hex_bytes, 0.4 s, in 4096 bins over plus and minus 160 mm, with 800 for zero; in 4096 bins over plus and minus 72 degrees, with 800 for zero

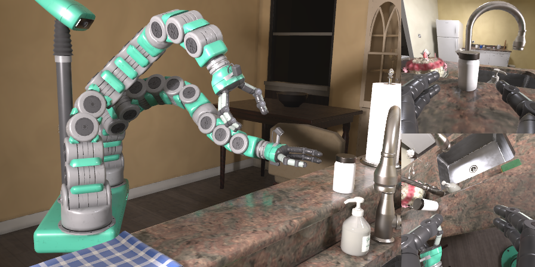R 133 196 1164, 52 82 -24, -79 36 -50, 80, tips 0 -49 145, 12 48 146, -12 48 146. L 343 358 1332, 79 5 -61, -61 0 -79, 89, tips 0 53 145, 12 -53 146, -12 -53 146. Camera 430, 0 20 98, 100 -2 0

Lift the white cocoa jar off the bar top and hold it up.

8007FD8057FE7F69B75D980080080080080080080080080077E7F4B088008008006188008008008008417FF8008417FF
